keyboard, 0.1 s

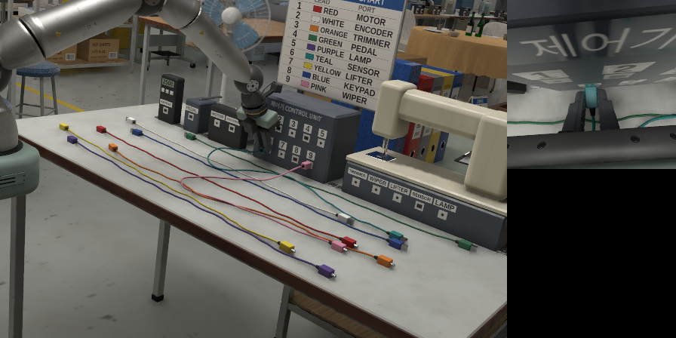R 102 511 1728, 32 87 37, 76 -1 -64, 15. Base. Camera 1364, 4 32 95, 99 -14 0

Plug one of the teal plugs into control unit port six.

> z15
